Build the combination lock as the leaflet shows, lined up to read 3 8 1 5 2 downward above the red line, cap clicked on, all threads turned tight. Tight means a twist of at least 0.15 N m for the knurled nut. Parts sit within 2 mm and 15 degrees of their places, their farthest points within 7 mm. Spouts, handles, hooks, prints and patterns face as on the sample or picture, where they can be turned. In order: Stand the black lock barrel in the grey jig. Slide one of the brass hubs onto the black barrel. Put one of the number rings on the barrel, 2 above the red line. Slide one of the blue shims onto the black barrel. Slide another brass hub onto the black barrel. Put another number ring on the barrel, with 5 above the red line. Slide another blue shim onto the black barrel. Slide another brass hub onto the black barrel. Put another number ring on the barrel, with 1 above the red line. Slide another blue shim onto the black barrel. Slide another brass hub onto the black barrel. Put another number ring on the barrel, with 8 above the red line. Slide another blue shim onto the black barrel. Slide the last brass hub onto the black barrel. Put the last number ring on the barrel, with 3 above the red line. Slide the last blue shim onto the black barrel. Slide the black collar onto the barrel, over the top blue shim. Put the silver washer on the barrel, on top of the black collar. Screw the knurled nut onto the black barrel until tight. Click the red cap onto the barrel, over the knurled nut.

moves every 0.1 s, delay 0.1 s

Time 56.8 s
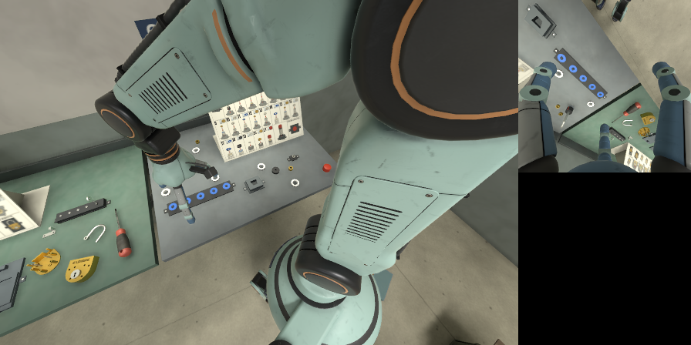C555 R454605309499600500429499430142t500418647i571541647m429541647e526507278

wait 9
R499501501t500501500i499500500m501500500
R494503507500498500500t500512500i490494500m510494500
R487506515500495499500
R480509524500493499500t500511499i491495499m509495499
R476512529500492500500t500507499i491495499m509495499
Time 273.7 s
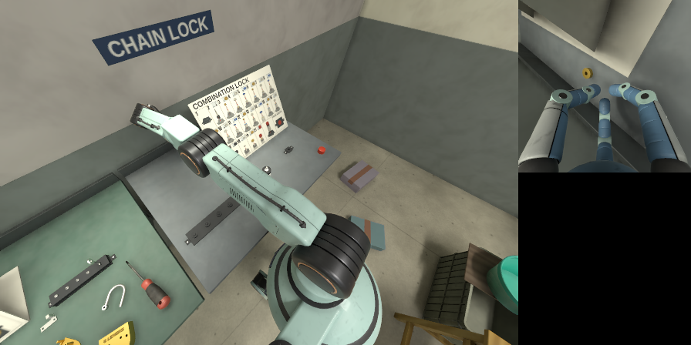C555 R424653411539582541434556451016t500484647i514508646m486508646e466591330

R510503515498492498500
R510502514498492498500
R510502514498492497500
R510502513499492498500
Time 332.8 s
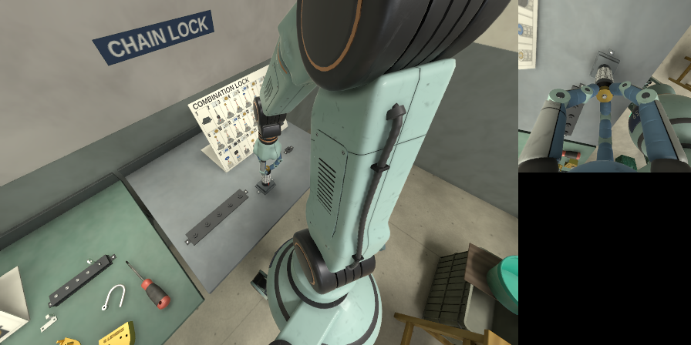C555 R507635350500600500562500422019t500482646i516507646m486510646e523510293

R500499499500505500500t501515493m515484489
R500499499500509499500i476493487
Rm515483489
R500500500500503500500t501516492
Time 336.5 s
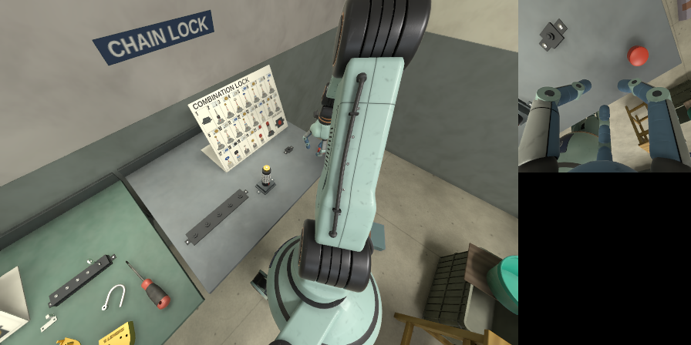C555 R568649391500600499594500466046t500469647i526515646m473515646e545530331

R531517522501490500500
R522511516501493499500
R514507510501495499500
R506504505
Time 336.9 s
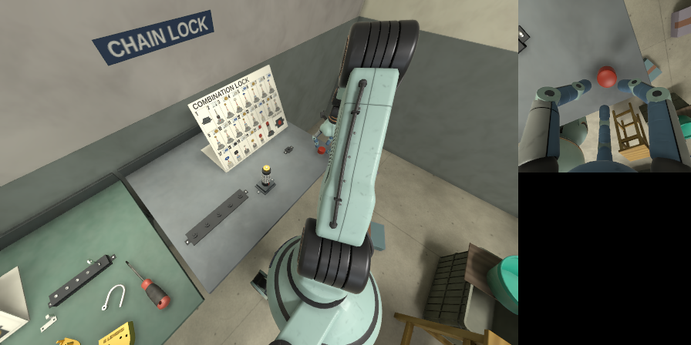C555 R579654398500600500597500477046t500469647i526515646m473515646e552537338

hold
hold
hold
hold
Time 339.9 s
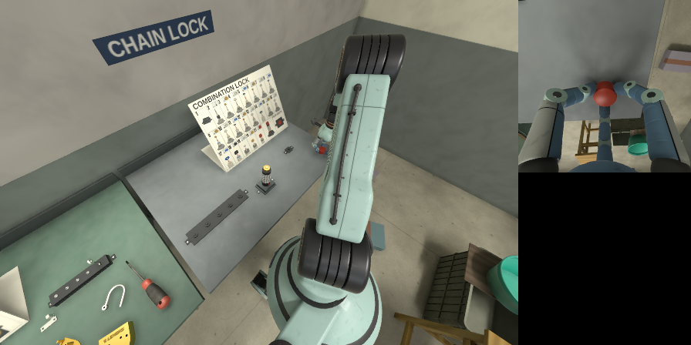C555 R578662401500600500598500519029t500479646i519512646m480512646e553542342

Rt500514494i483489491m518489491
hold
hold
R500491500
R498482499
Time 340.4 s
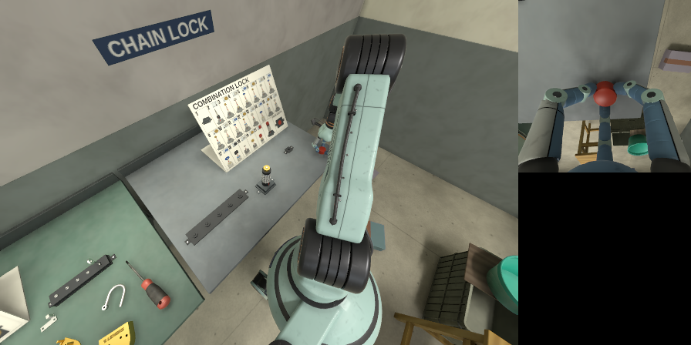C555 R578661400500600500598500519029t500478646i520512646m480512646e552542341

R491476494
R482473487
R470474478
R461477472
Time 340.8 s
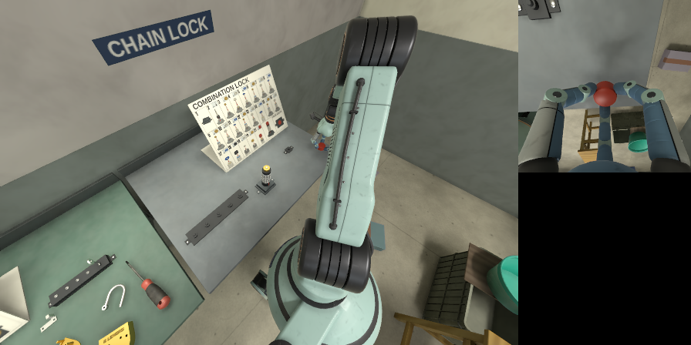C555 R570650395500600501598500519029t500478646i520512646m480512646e547532334

R457478470499501500500t500515493i481489490m519488490
R456478469t500517492i478487488m522487488
R457479469t500520490i476486486m524486486
R457479469i475485485m525485485
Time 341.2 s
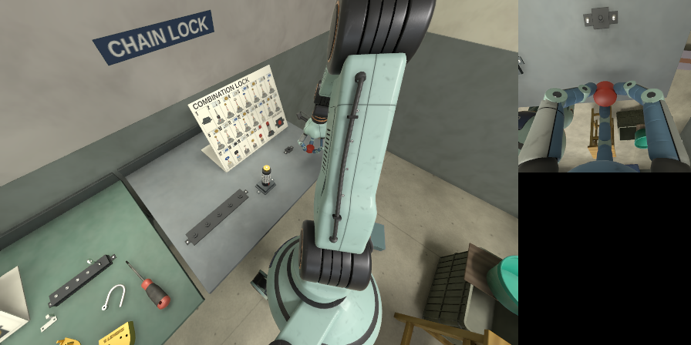C555 R552641381501600500598499518029t500479646i519512646m480512646e536520320

R455478469
R455479469t500520490
R456479469
R456478469
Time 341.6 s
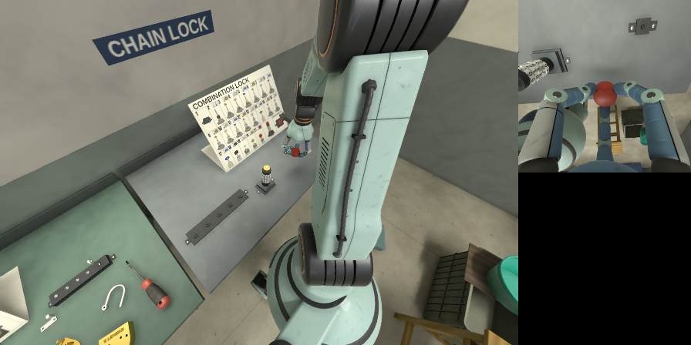C555 R532631367501600500598499519029t500479646i519512646m480512646e528512303

R457479470500499501500
R458480471
R462482474
R469486479
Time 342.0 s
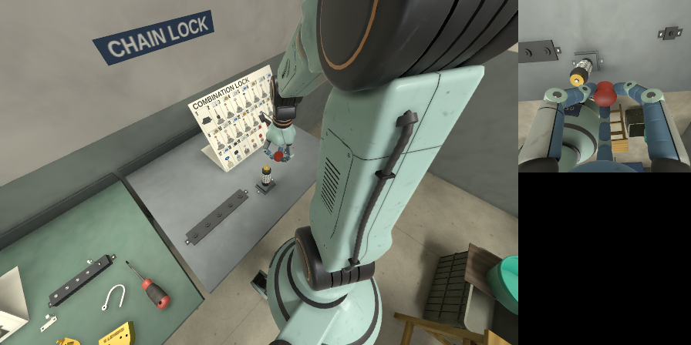C555 R514623355500600501598499519029t500479646i519512646m480512646e526508287

R479490486499500500500
R486494491
R493497496
hold
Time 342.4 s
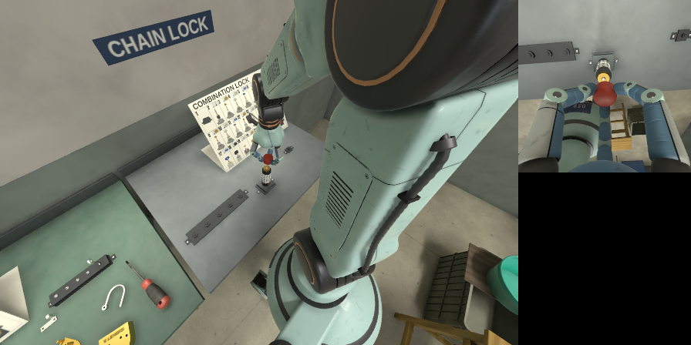C555 R507620350501600500598499519029t500479646i519512646m480512646e526507283

hold
hold
hold
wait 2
R499507500t500529483i466480475m534479475
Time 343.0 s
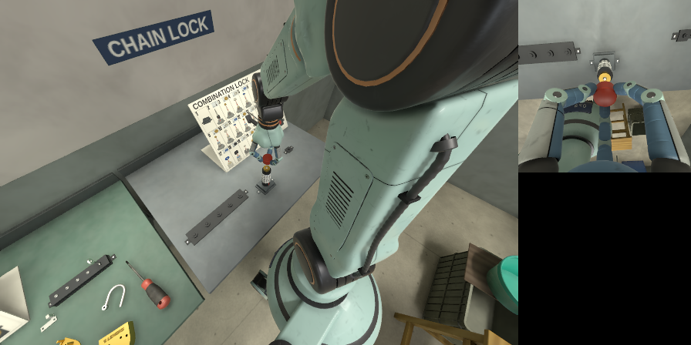C555 R507620350500600500598500519029t500479646i519512646m480512646e526507283

R499516500t500531481i464478471m536478471
R499522500m537478471
R500524500
R500521500
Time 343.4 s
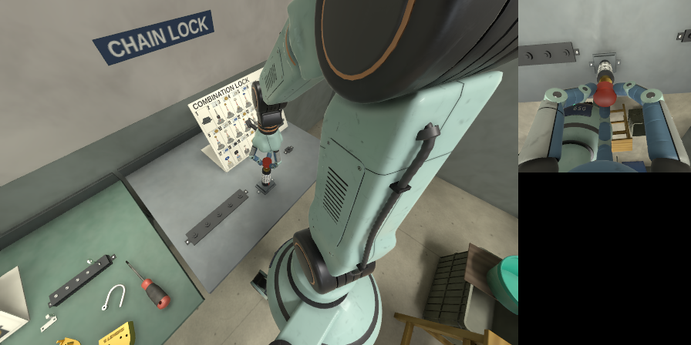C555 R507627350500600500598500519028t500479646i519512646m480512646e524508289

R500515500
R500507500
hold
hold
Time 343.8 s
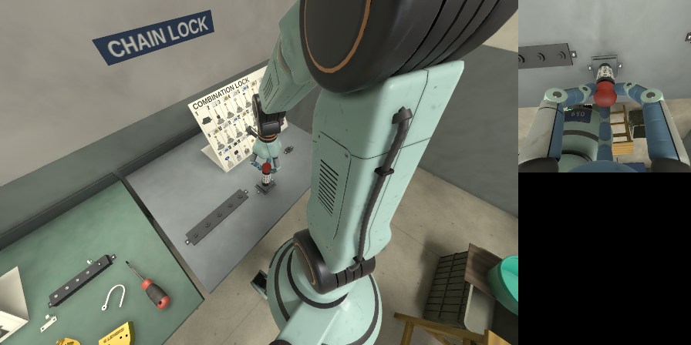C555 R507633350500600500598500519028t500479646i519512646m480512646e523509292

hold
R500503500
R500506500
R500507500
R500508499
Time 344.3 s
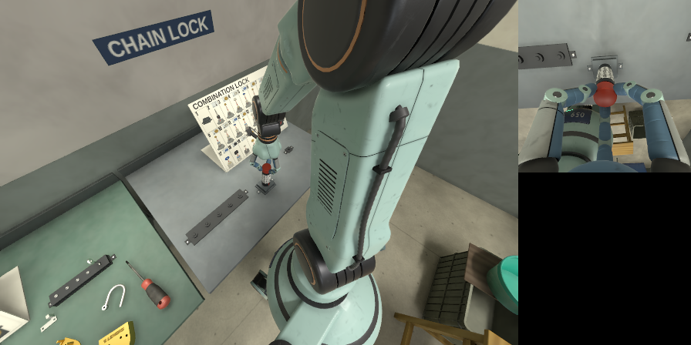C555 R507634350500600500598500519028t500479646i519512645m480512645e523510293

R500510499
R500513499
R500515499
R501516499
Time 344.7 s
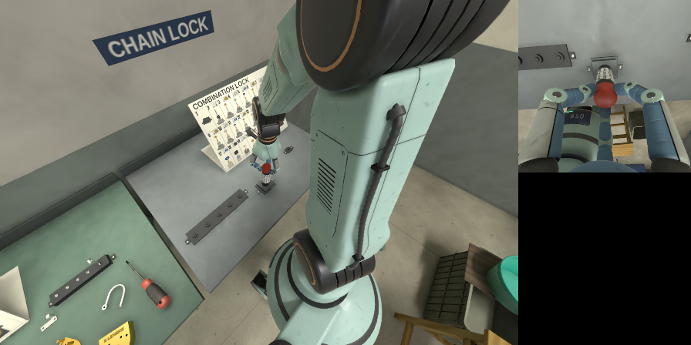C555 R507634351500600501598500519028t500480645i519512645m481513645e523510294

hold
hold
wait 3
R500512499
R500508499
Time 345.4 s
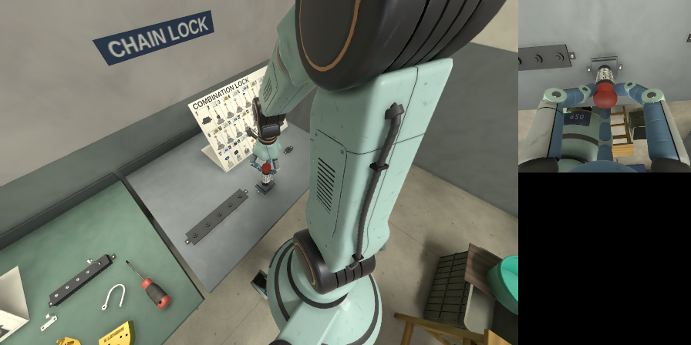C555 R507635351500600501598500519028t500480645i519512644m481512645e523510294

R500505499
R500502499
R500499499
R500497499
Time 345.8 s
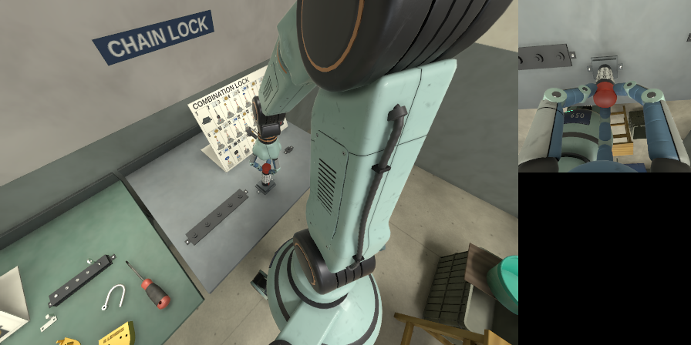C555 R507634350500600500598500519028t500479645i519512645m480512645e523510293

R500497500
hold
hold
hold
hold
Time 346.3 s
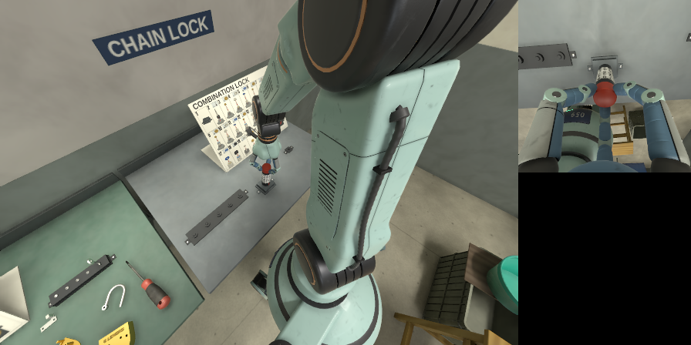C555 R507633350500600500598500519028t500479645i519512645m480512645e523509292

hold
hold
R500500500
R500501500
hold
